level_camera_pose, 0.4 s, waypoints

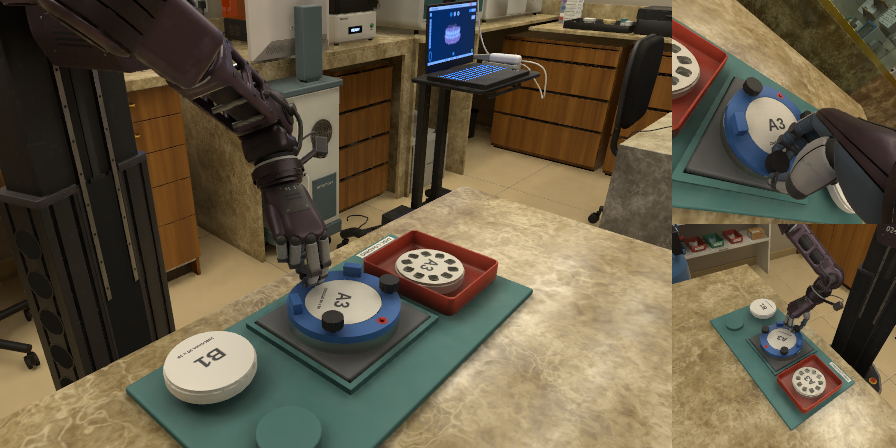R -37 364 583, -1 100 2, 47 2 -88, 17, tips 10 24 104, 21 54 106, 5 52 105, -8 35 48, -18 34 43. Base. Camera 427, 0 45 89, 100 0 0
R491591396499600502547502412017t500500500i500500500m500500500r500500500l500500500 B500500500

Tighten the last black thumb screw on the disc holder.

R491591396500600502472502404002t507513496i498492498m500497500r500501499
